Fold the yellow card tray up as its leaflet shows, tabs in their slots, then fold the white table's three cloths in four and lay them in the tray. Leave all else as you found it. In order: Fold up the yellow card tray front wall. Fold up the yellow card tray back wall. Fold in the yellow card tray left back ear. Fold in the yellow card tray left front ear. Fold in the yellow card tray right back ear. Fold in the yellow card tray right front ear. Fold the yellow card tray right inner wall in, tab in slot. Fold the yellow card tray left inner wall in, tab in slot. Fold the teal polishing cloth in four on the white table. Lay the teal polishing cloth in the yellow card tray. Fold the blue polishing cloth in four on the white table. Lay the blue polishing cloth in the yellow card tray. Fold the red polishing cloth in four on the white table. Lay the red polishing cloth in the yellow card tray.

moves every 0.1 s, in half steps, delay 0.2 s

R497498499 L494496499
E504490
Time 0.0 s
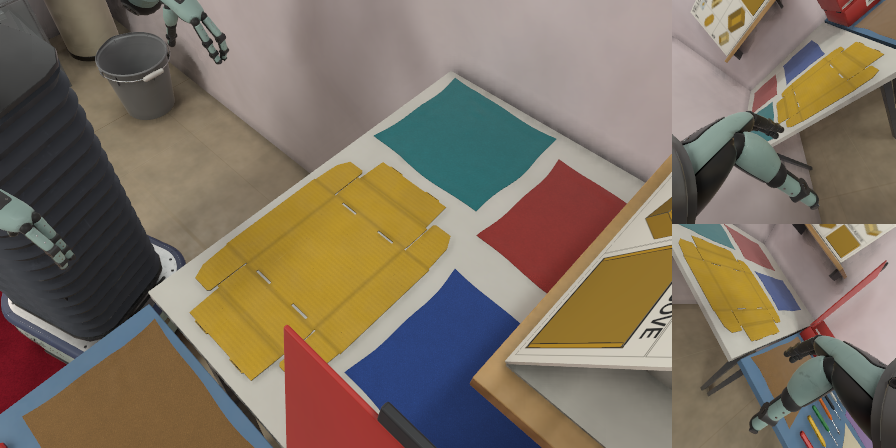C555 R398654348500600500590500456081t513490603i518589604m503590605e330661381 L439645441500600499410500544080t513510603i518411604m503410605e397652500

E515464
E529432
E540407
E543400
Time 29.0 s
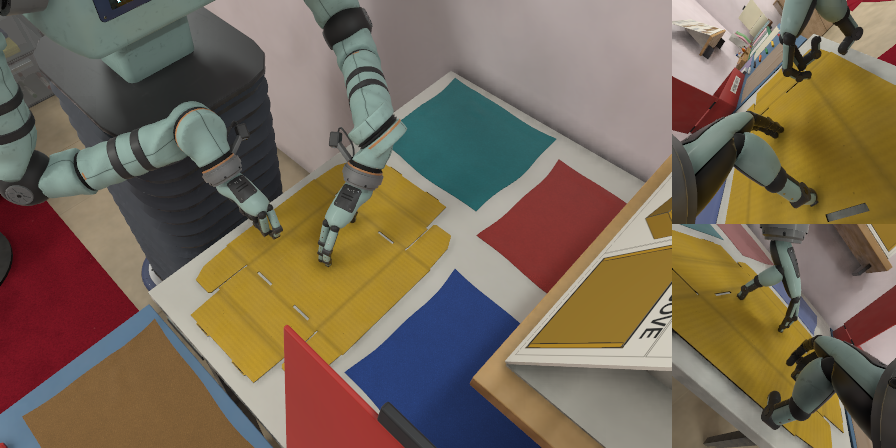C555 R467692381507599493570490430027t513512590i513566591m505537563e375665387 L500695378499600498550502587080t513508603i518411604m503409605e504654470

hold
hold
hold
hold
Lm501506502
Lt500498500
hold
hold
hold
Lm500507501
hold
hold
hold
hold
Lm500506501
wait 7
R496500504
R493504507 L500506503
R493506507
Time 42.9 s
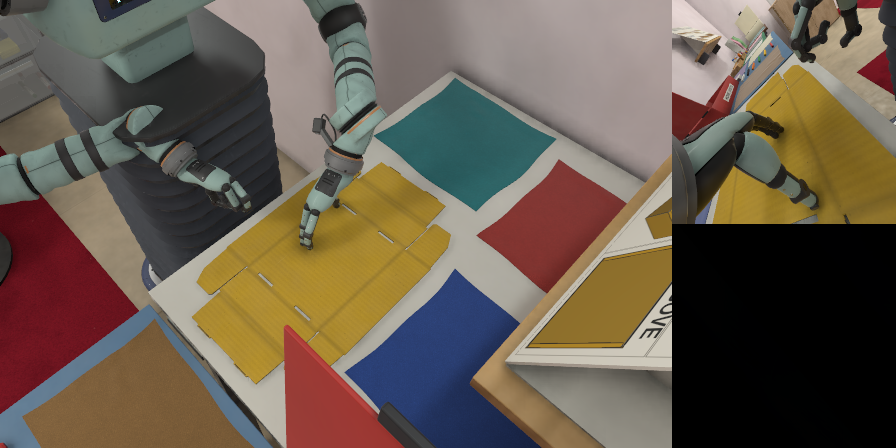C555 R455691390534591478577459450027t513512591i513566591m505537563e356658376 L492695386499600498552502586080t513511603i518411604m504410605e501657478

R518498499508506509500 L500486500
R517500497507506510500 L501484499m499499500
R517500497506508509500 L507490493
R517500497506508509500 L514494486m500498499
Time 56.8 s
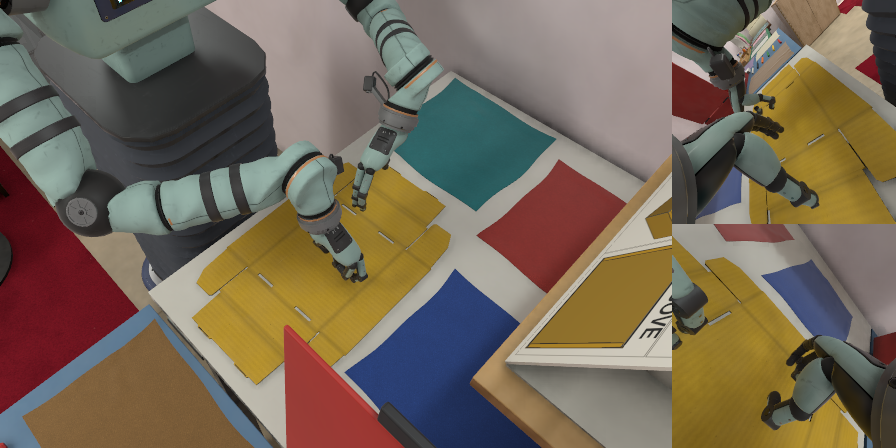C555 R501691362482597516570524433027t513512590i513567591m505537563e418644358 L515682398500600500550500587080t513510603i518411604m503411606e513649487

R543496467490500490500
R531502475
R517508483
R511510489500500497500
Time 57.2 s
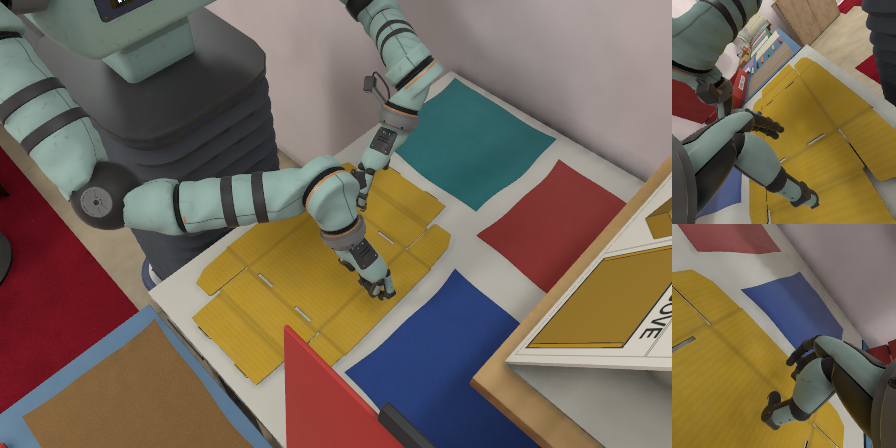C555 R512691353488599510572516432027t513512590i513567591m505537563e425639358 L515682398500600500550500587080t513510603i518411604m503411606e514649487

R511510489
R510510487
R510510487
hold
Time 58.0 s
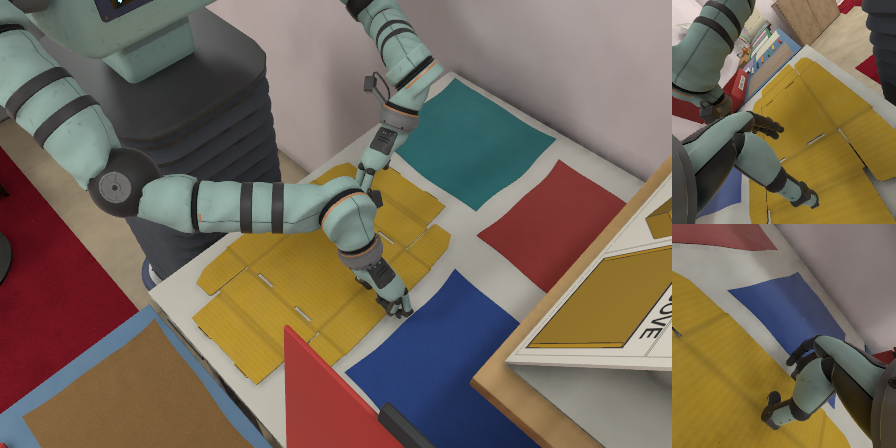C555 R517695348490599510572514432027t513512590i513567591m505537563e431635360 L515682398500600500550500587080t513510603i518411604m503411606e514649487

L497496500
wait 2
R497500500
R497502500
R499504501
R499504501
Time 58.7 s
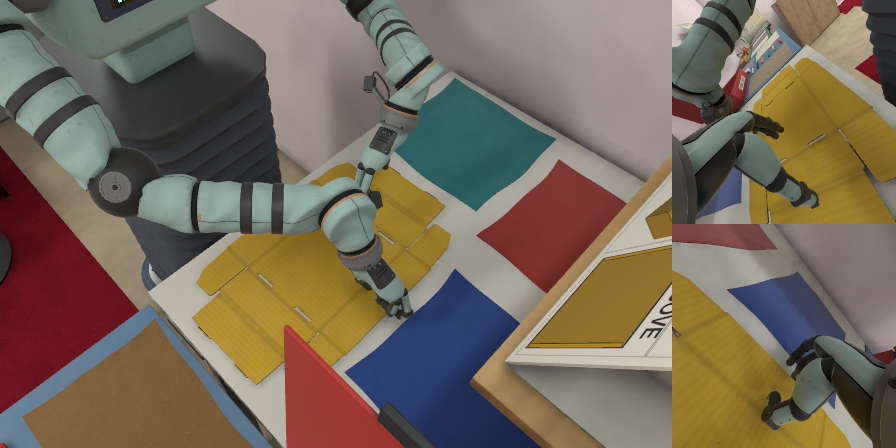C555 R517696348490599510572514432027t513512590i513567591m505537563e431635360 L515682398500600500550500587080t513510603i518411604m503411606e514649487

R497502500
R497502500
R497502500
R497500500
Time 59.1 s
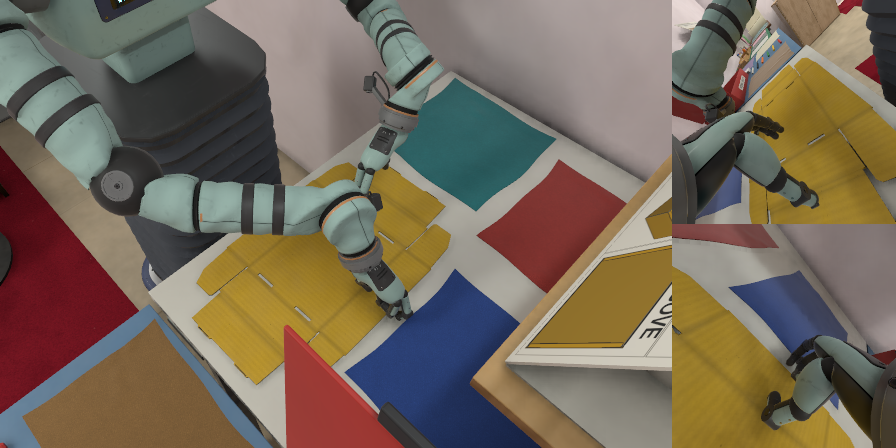C555 R517697348490599510572514432027t513512590i513567591m505537563e431636361 L515682398500600500550500587080t513510603i518411604m503411606e514649487

R496500501
hold
R494498503
R494498503
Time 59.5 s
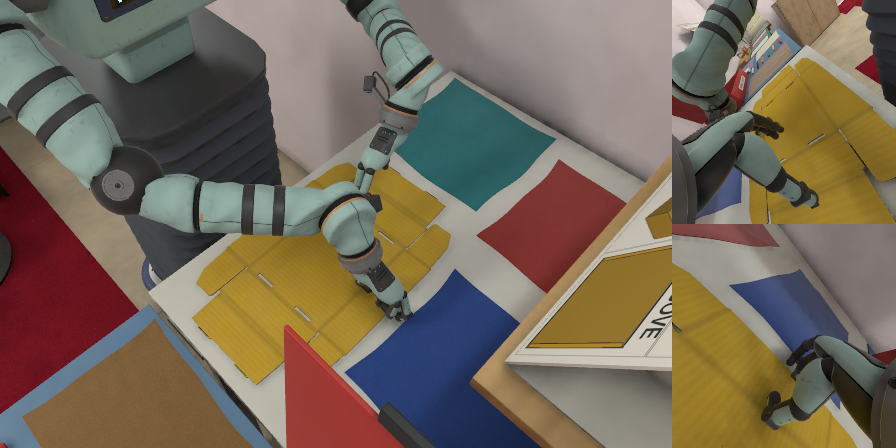C555 R517698348490599510572514432027t513512590i513566591m505537563e431636361 L515682398500600500550500587080t513510603i518411604m503411606e514649487

R494498503
R493498504
R493500504
R491500506i500500501
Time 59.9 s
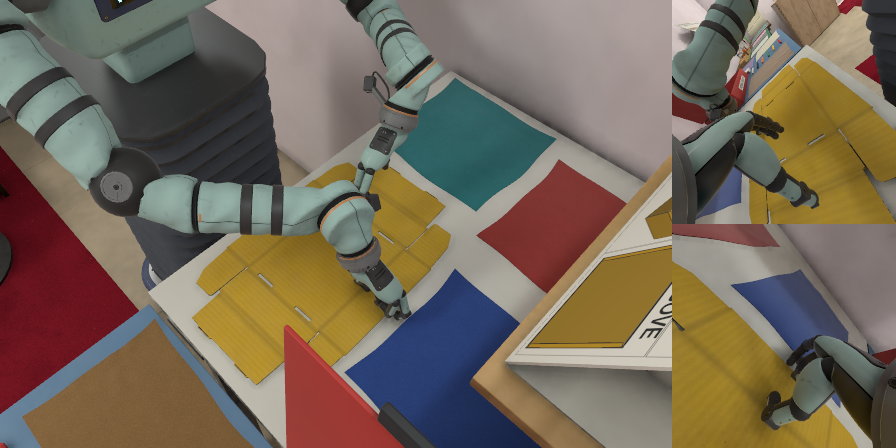C555 R517698349490599510572514432027t513512590i513567591m505537563e431636361 L515682398500600500550500587080t513510603i518411604m503411606e514649487

R489498508
R487498510
R489500511
R487500513
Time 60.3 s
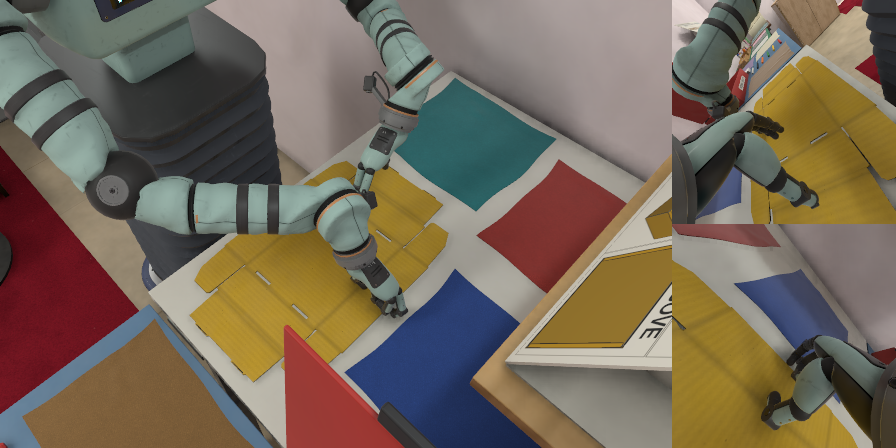C555 R515698350490599509572514432027t513512590i513567591m505537563e429637360 L515682398500600500550500587080t513510603i518411604m503411606e514649487

R487500513
R486500511e492504494
R486500511
R486500511
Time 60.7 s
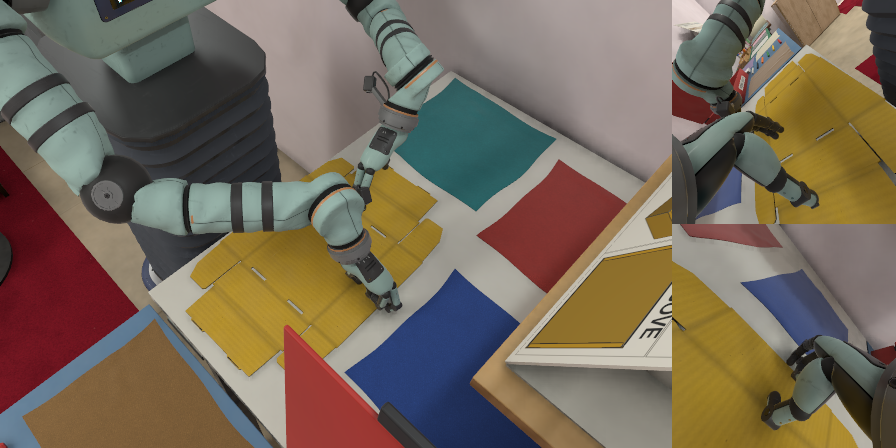C555 R513698352490599509572513432027t513512590i513567591m505537563e427639360 L515682398500600500550500587080t513510603i518411604m503411606e514649487

R487500513
R487500513
R487500513
R486500511
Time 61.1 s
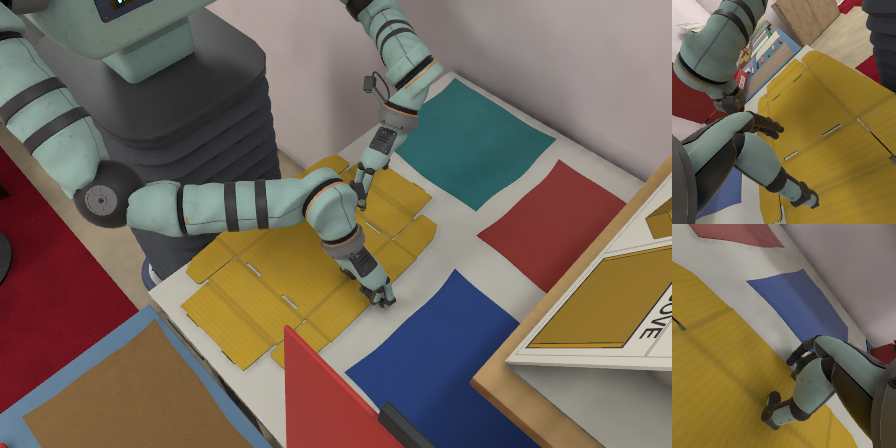C555 R511698355490599509572513432027t513512590i513567591m505537563e424641359 L515682398500600500550500587080t513510603i518411604m503411606e514649487

R486500511
R489498508
R494492503
R499486501i500499500
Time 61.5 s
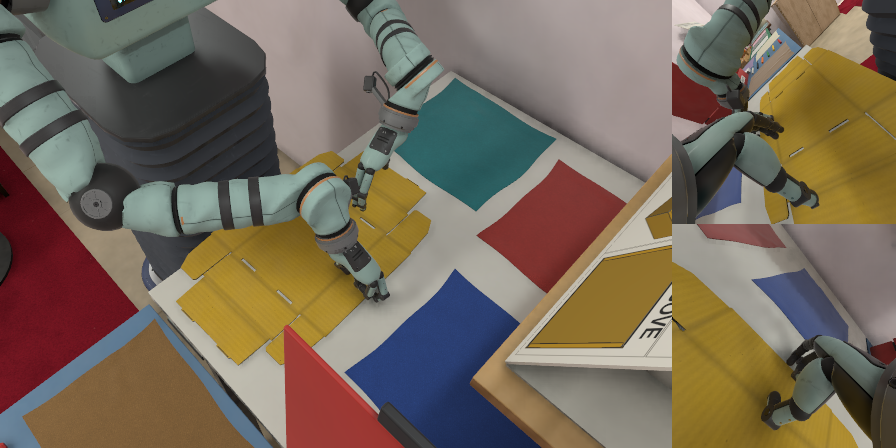C555 R509698357490599509572513432027t513512590i513567591m505537563e422643360 L515682398500600500550500587080t513510603i518411604m503411606e514649487

R500482500
R500482497
R500482497
R500484500
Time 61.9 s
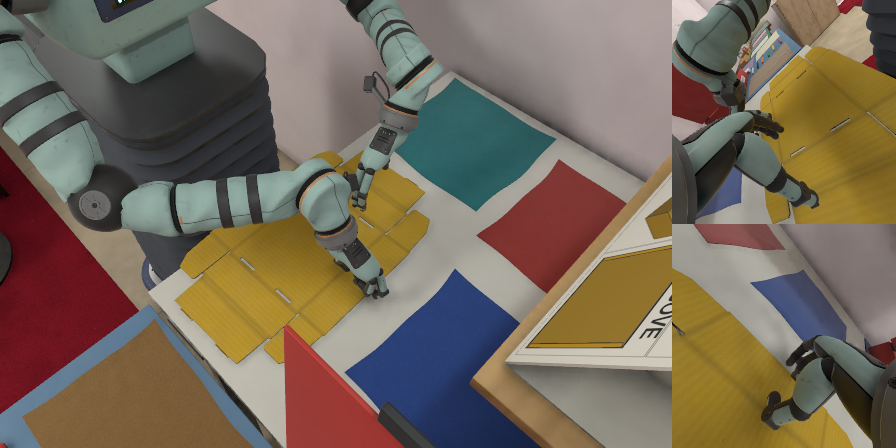C555 R509695357490599510572514432027t513512590i513566592m505537563e422643359 L515682398500600500550500587080t513510603i518411604m503411606e514649487

R500490500i500501500
hold
hold
hold
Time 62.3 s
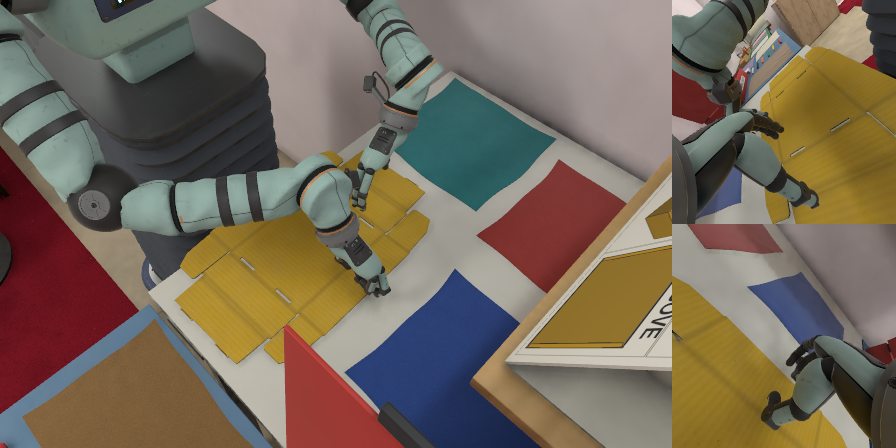C555 R509693356490599510572514432027t513512590i513566592m505537563e422642359 L515682398500600500550500587080t513510603i518411604m503411606e514649487

hold
R496496501
hold
R497496503
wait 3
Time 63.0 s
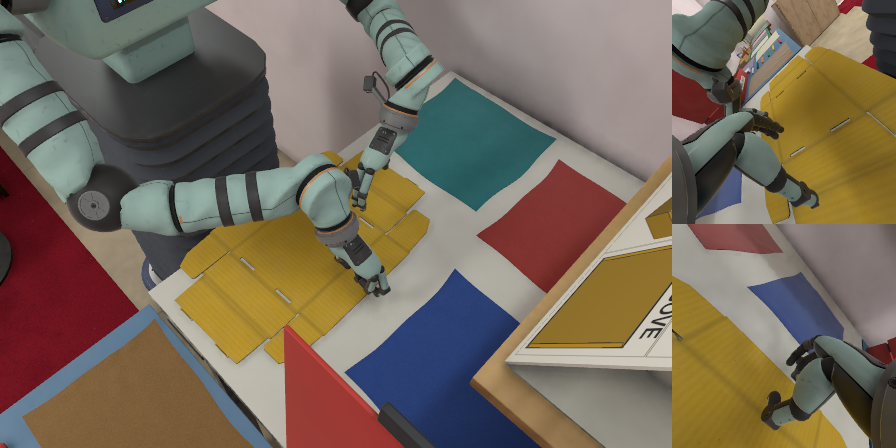C555 R509693357490599510572514432027t513512590i513567592m505537563e422642359 L515682398500600500550500587080t513510603i518411604m503411606e514649487

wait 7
B493500500
B479500500
B469500500
B468500501
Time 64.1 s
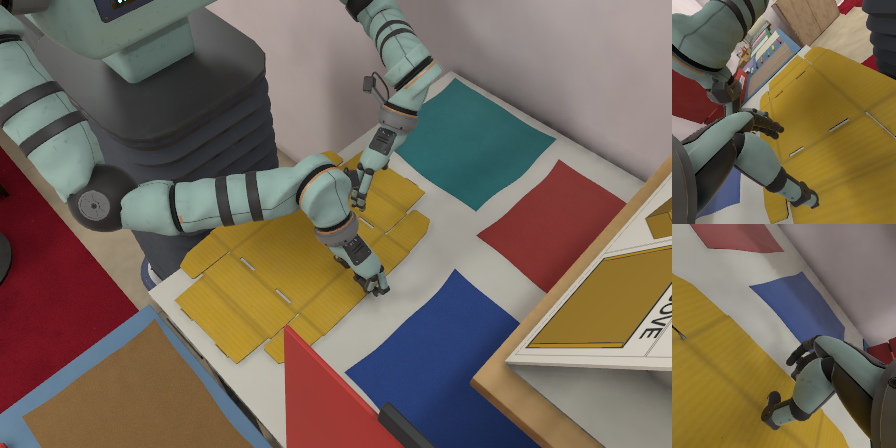C555 R508694358489599510572515432027t513512590i513567592m505537563e421642360 L514683399499600501550500587080t513510603i518411604m503411606e513649488

B476500501
hold
hold
hold
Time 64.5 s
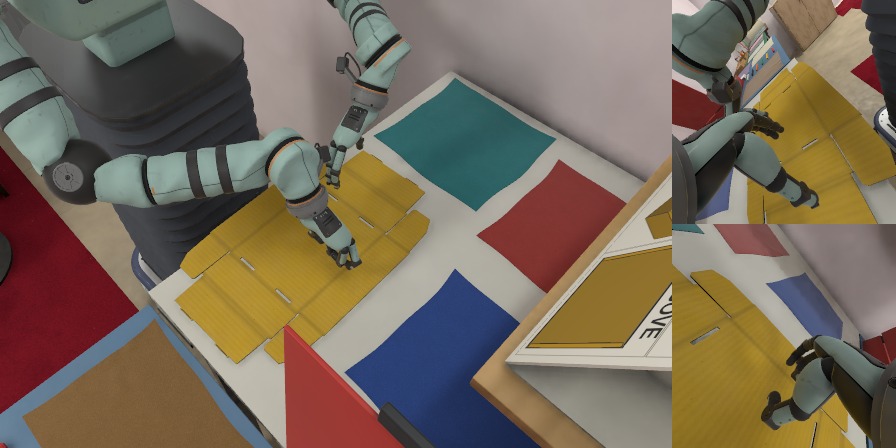C555 R497692369491599509572513432027t513512590i513567592m505537563e412642368 L503681410501600499550500587080t513510603i518411604m503411606e504649497

hold
R493492504
hold
hold
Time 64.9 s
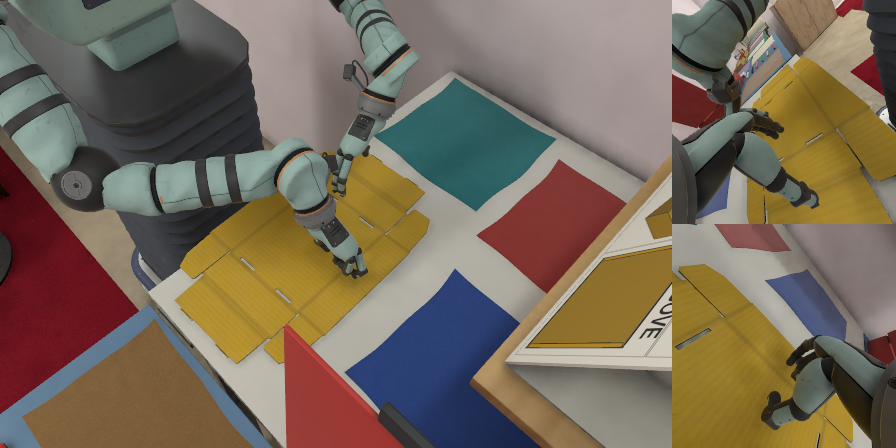C555 R500694366489599510572515432027t513512590i513567592m505537563e412642369 L506683407499600501550500587080t513510603i518411604m503411606e504649496

hold
hold
hold
R470492507494500494500 L495500489
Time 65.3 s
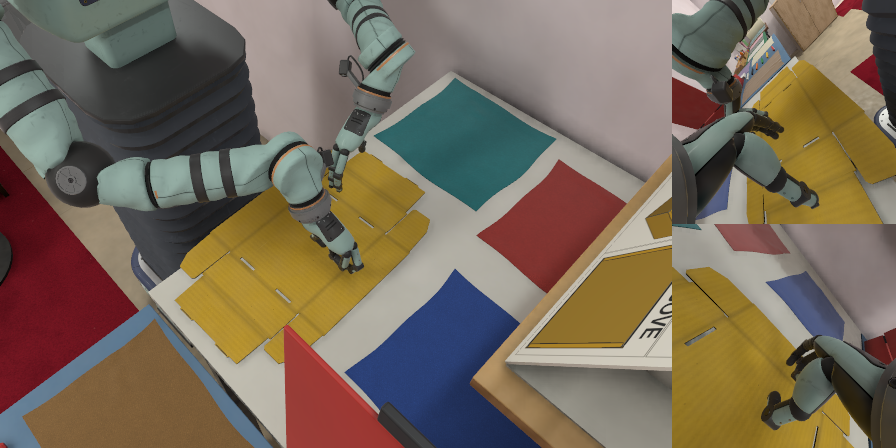C555 R499693367490599509572514432027t513512590i513567592m505537563e412642369 L505682408500600500550500587080t513510603i518411604m503411606e504649497

R440488516489500489500 L489502477
R430488517487500487500 L488502470
R430490515487500487500 L489502469
R433492515487500487500 L491504467
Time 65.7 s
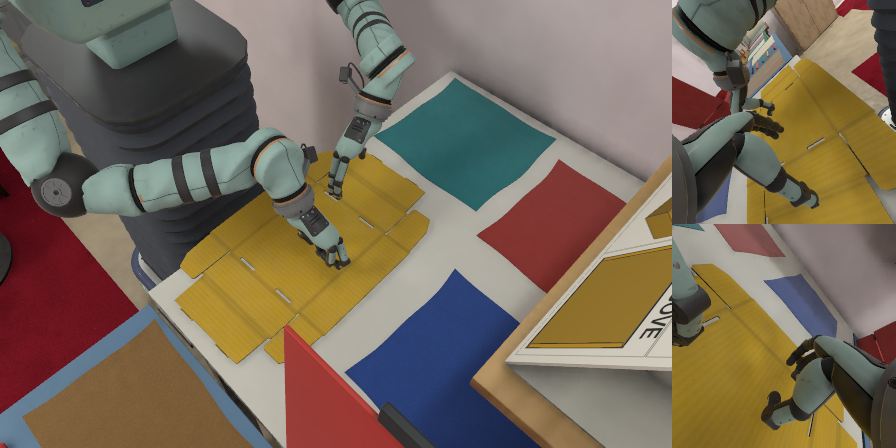C555 R492692368495600504573506431027t513512590i513567592m505537563e405646368 L504683404500600500550500587080t513510603i518411604m503411606e503649494

R436492515487500487500 L492506469
R433492515487500487500e428514495 L492504472
R433492517489500489500e432510496 L491504470
R443496525489500489500e442510506 L491504470
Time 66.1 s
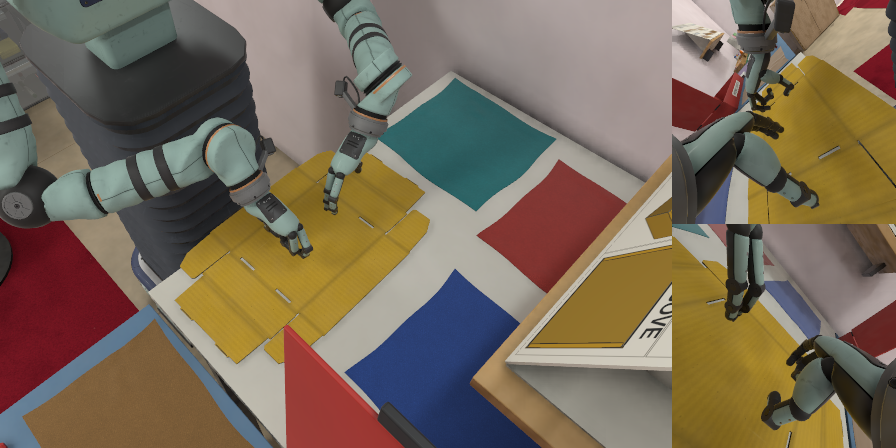C555 R478690371506600495573492432027t513512590i513567592m505537563e389652367 L502685397500600500550500587080t513510603i518411604m503411606e503649487

R451502530489500489500 L490504473
R456504535490500490500 L492506477499502499500
R458504535489500491500 L490510481499504499500
R459504532489500491500 L492512486500506500500
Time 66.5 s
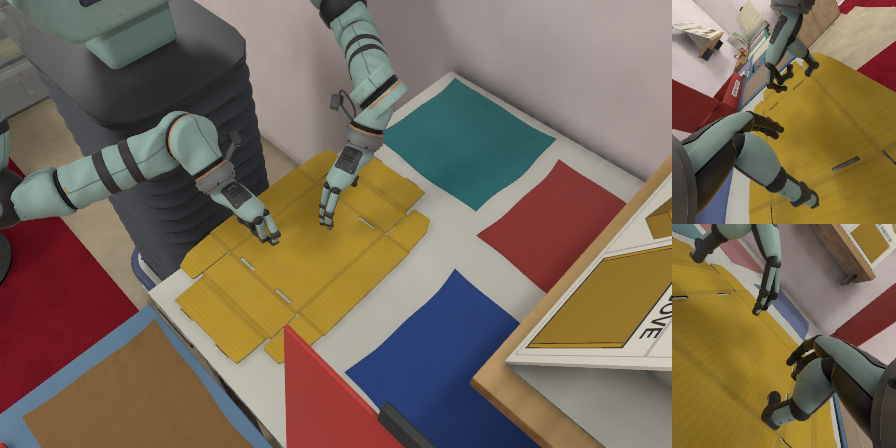C555 R466690376515598487571480433027t513512590i513567592m505537563e375654368 L501686390500600500550500586080t513510603i518411604m503411606e502649481

R457504533490500490500e462504512 L490510487499506501500
R458504535489500489500e463504511 L489510486499506501500
R461504532490500490500e467504515 L492512486499506499500
R474508522494500494500 L492512486499506499500
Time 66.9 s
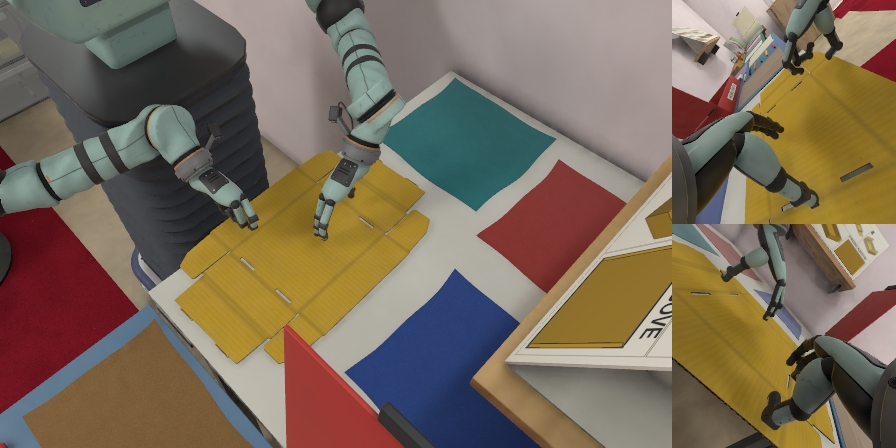C555 R458691383522595479570469435027t513512590i513567592m505537563e366656372 L499690387499600500554501584080t513510603i518411604m503411606e500649477

R489512511 L492510486
R496514504 L494508491500502500500
R496514504 L499506499
R494514506 L499506501
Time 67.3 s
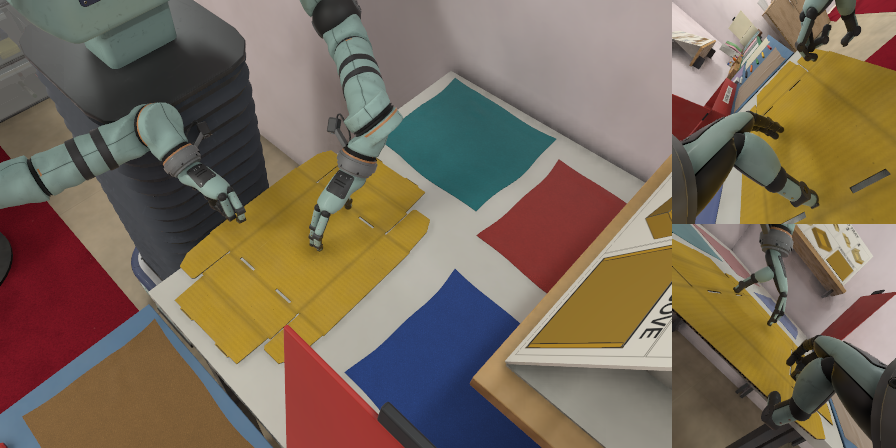C555 R453693387526593476568464436027t513512590i513567592m505537563e361657375 L497693384500600500557501582080t513510603i518411604m503411606e499649473

R496512504 L499504501
R497506503 L499502501
L499502501
L500504503
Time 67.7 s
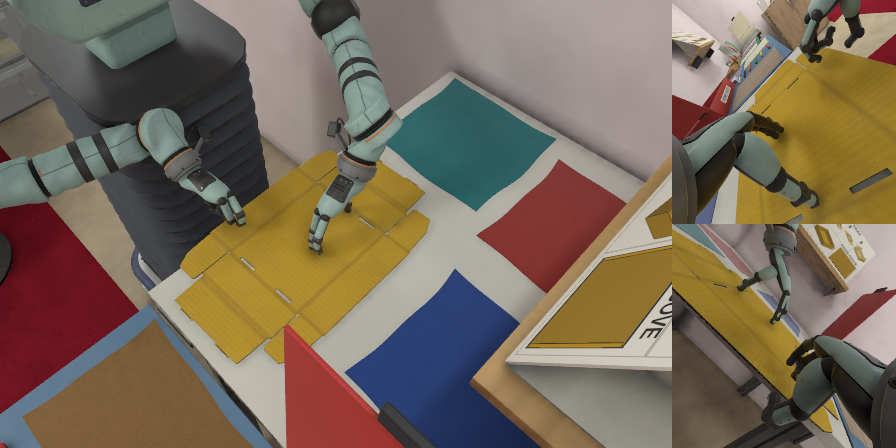C555 R452697388526593476568464436027t513512590i513567592m505537563e360657376 L497694383500600500557501582080t513510603i518411604m503411606e498649472

L500506503
L499506501
L499508501
Lm501500500
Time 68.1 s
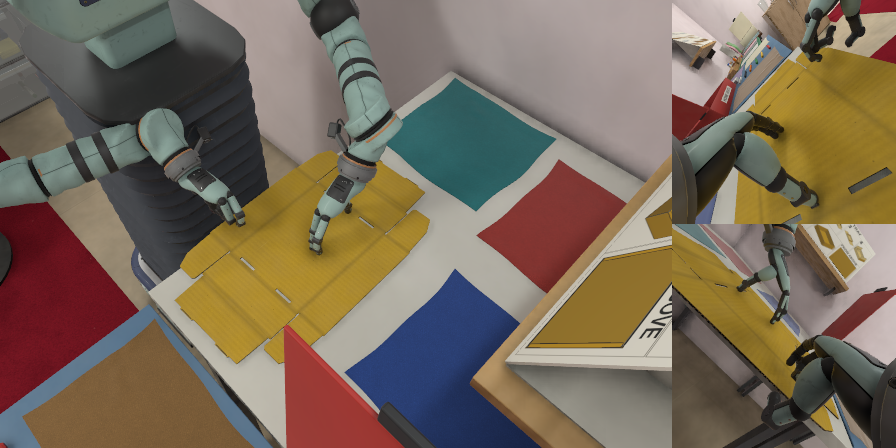C555 R452697388526593476568464436027t513512590i513567592m505537563e360657376 L497695383499600498557502582080t513510603i518411604m503410605e498650472

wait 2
Lm501500501
Lt499500500
hold
Lm500500502
hold
Lt500499500
Lt500498500
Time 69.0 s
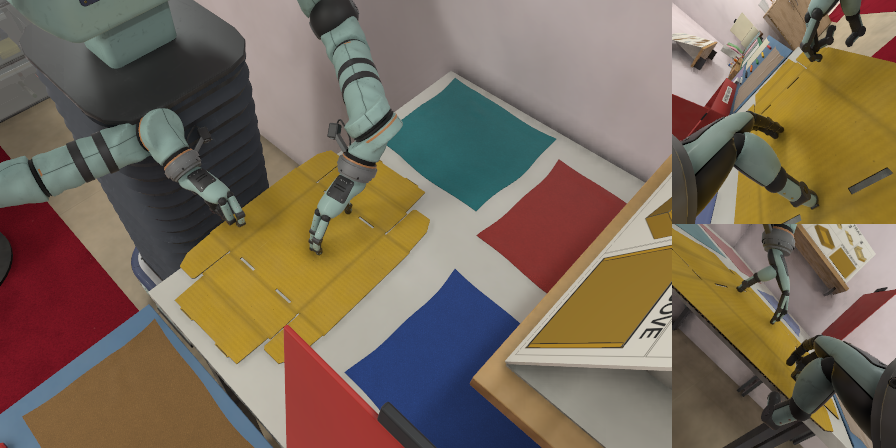C555 R452697388526593476568464436027t513512590i513567592m505537563e360657376 L497695383499600498557502582080t513510603i518411604m503411605e498650472

R500500500 L499508501m501499501
R501506499 Lt500498500
R501510499 Lt500497501
R501510499 Lt500496501
R501508496 Lt501496501
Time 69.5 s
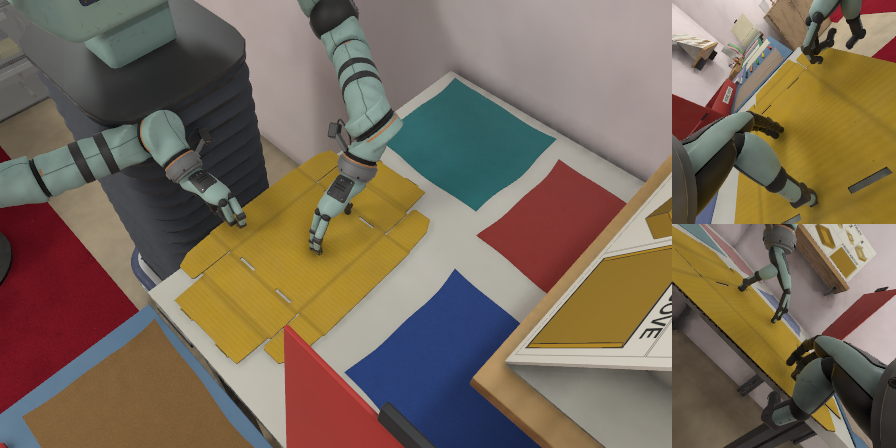C555 R453698388526593475568464436027t513512590i513567592m505537563e361657376 L497695383499600497557503582080t513509603i518411604m504410605e498650472

R506502492
R509498489 Lt501498500
R509498492
R509498492e510496490 Lt500498500
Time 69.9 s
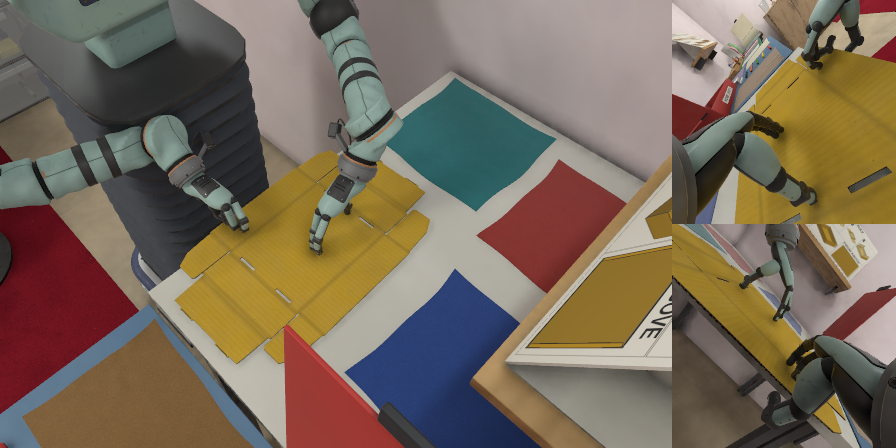C555 R454700387526593475568464436027t513512590i513567592m505537563e362657375 L497695383499600498557502582080t513507603i518411604m504410605e498650472

R509498489e510496487
R506494489
R497490489
R493486490501500501500
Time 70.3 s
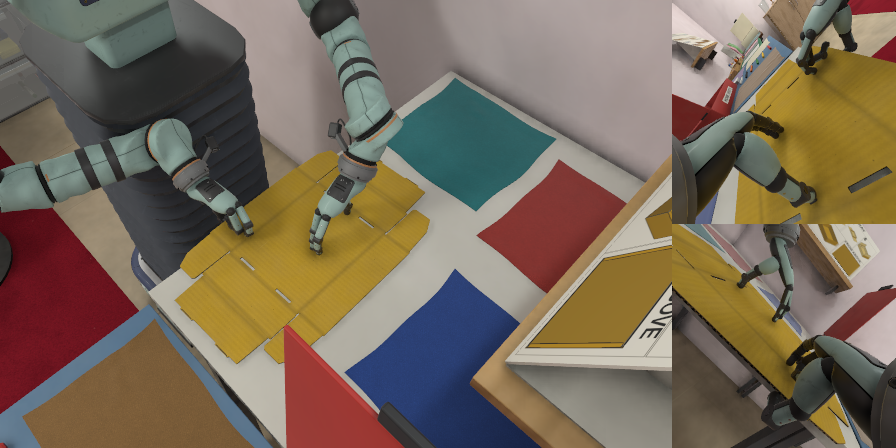C555 R456700384526593475568464436027t513512590i513567592m505537563e364657374 L497695383499600498557502582080t513507603i518411604m504410605e498650472

R497484494t501500500
R501480496503500503500
R503480497504500504500t500501500 Lm500500501
R504478496504500504500 Lm500501500
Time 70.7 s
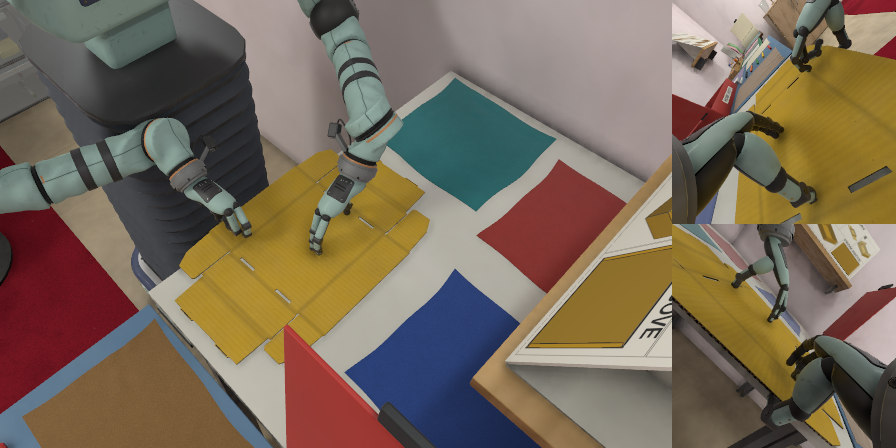C555 R455697383525594476569466436028t514511591i513567592m505537563e363656372 L497695383499600498557502582080t513507603i518411604m504410605e498650472

R506476494504500504500t499502499
R507476493506500506500
R511476492508500509500e516496490 Lt500498501
R513478490511500511500t500503499e519496490 Lm501500501
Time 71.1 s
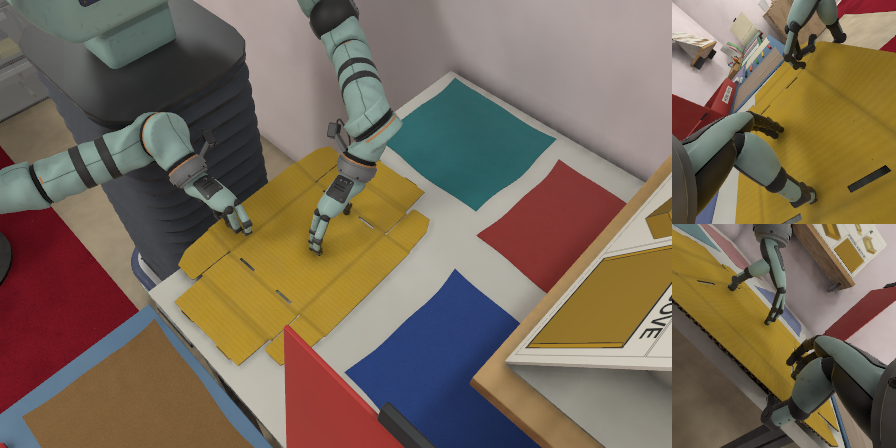C555 R456694382522595480570470435028t513511591i513567592m505537563e363656372 L497695383499600498557502582080t513507603i518411604m503410605e498650472

R514480489511500511500e520498495
R516480490511502511500t501503498e523500495 Lm502501501
R517482489511502511500e526500495 Lm503501501
R517486486511500511500
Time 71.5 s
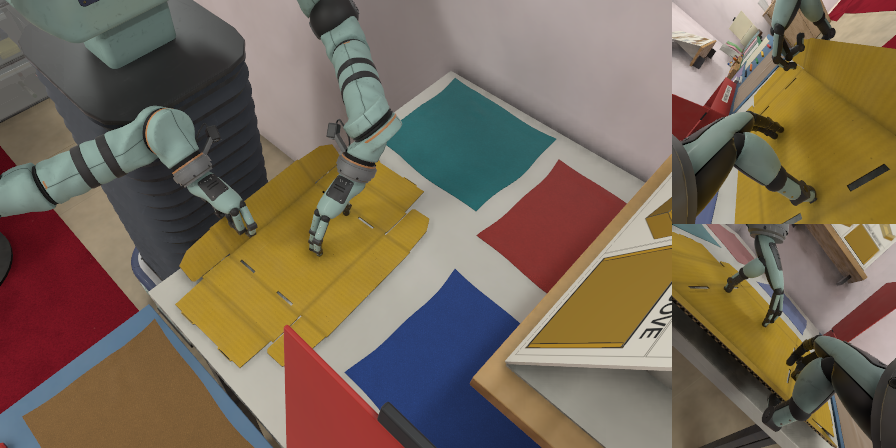C555 R458690380514598487572481433028t512511591i513567592m505537563e366655370 L497695383500600499557501582080t513506603i518411604m502410605e498650472

R517488486511500511500
R517490486511500511500t502502499 Lm503502501
R517492486511500511500
R519494485508500509500 Lm504502501
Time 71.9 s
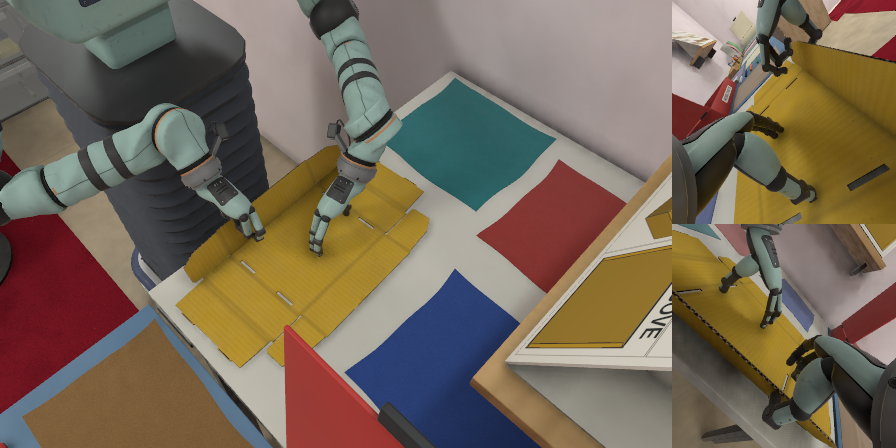C555 R461689377506600495573492432027t513512590i513567592m505537563e371655369 L497695383499600498557502582080t514506604i518411604m502409605e498650472

R517496486504500507500
R516496487
R514498489 Lm503503501
R511498492
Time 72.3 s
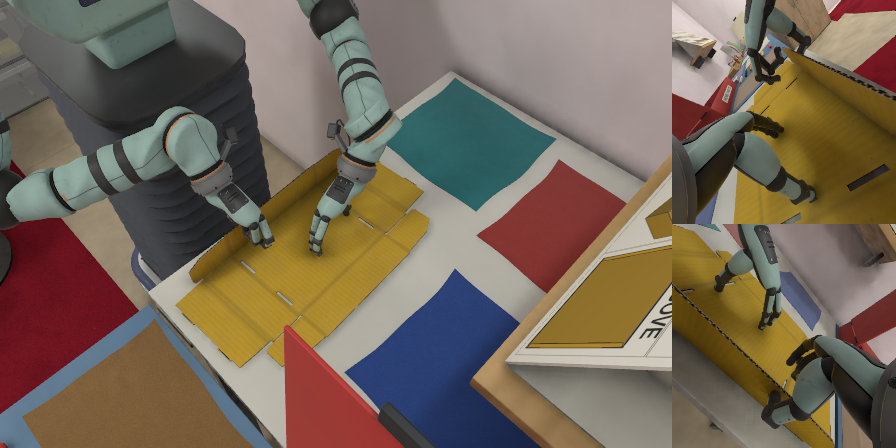C555 R464688374500600500573500432026t514513590i513567592m505537563e376654367 L497695383499600498557502582080t513506604i518411604m503409605e498650472

R510500493t501501499
R509500494
Lm503504501
hold
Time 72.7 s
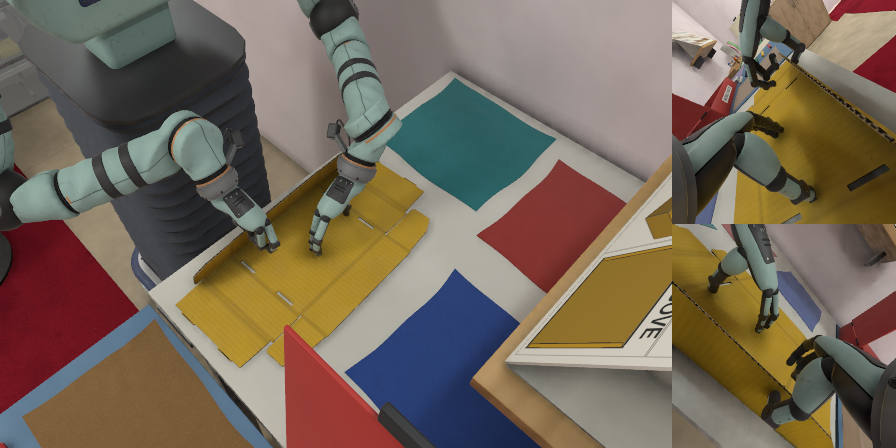C555 R466688372500600500573500432027t514513590i513567592m505537563e378653367 L497695383499600498557502582080t513506604i518411604m504409605e498650472

hold
Rt501500499
Lm502504502
hold
Rt500500499 Lm502505502
hold
Lm502505501
R502498493
R502500487t501500499
R504500487
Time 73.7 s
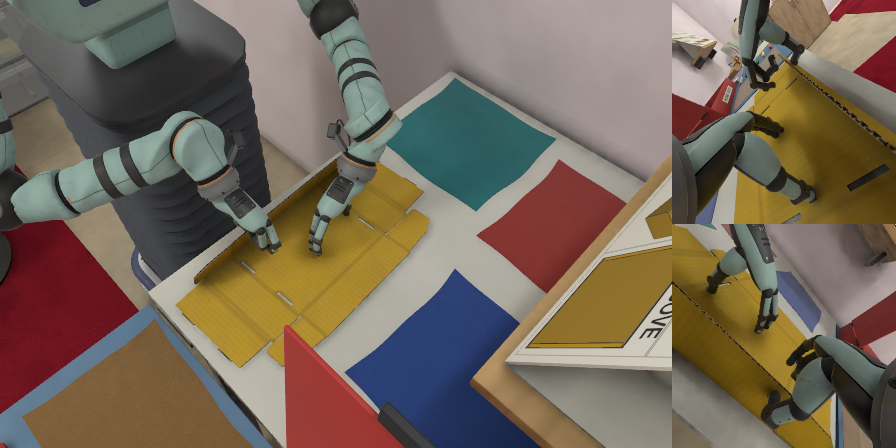C555 R467688372500600500573500432027t514512590i513567592m505537563e378653367 L497695383499600498557502582080t513506604i518411604m504409605e498650472

R504500490 Lm502506501
R503500494
Lt500500499m501506501
hold
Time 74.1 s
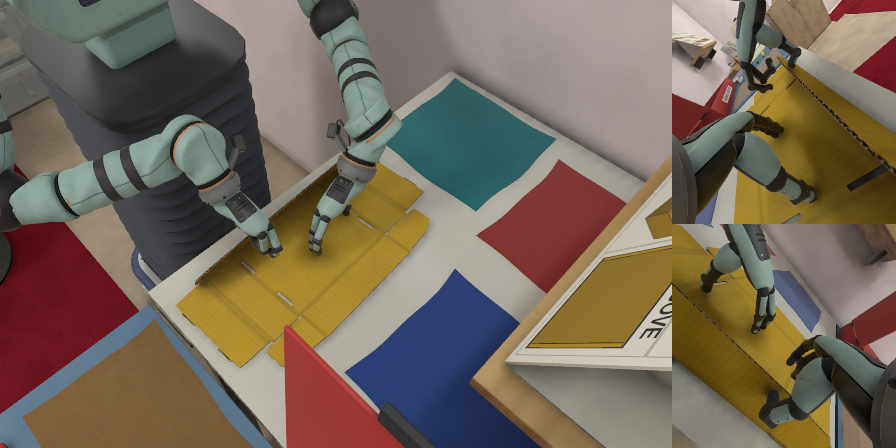C555 R467688370500600500573500432027t516512590i513567592m505537563e379653366 L497695383499600498557502582080t513506604i518411604m504409605e498650472

Rt498501499
hold
hold
Lm502507502
R499498499
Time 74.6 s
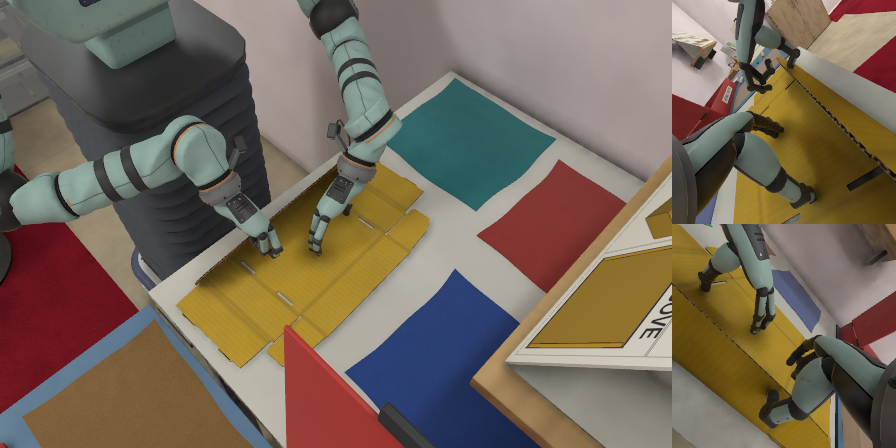C555 R468688370500600500573500432027t515512590i513567592m505537563e379653366 L497695383499600498557502582080t513506603i518411604m503409605e498650472

R494496503
R489496508
R484496513 Lm501508502
R483498514499502499500
R483498514496502496500e483502503
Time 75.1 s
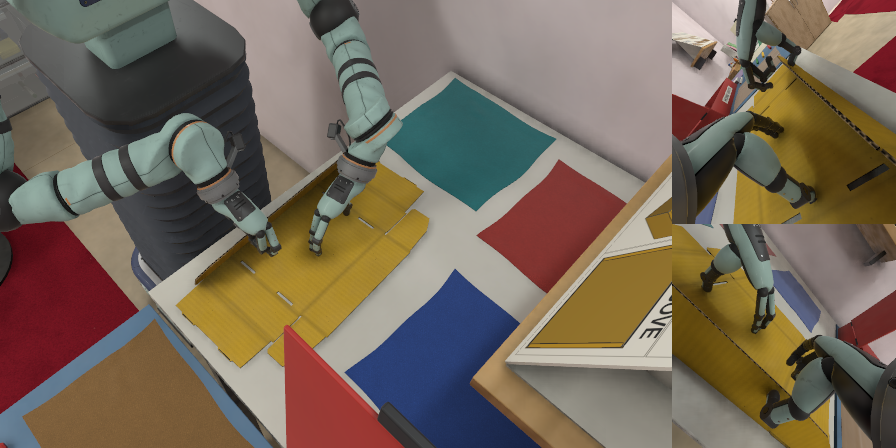C555 R466688371500600500573500432027t515512590i513567592m505537563e378653366 L497695383499600498557502582080t513506603i518411604m504409605e498650472

R481500515494500494500
R484500515493500493500t499499500
R487500513493500493500t500499500
R493500507
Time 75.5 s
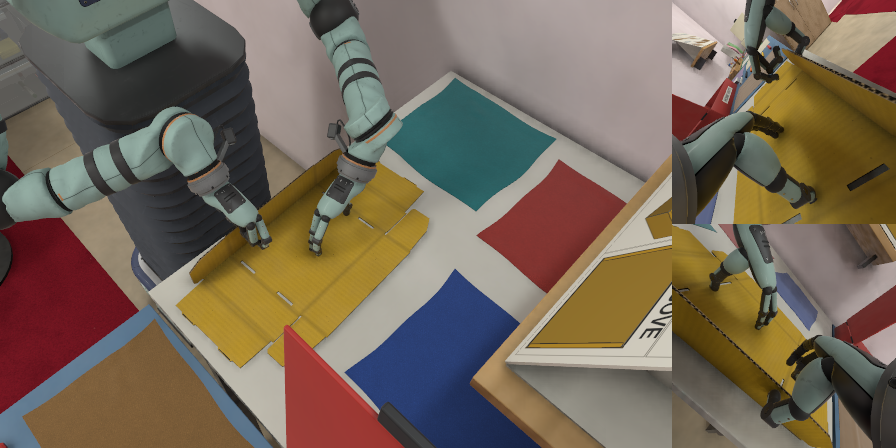C555 R463688374503600497573496432026t514513590i513567592m505537563e374654367 L497695383499600498557502582080t513507602i518411604m504410605e498650472

hold
Lm501508501
hold
Lm501509501
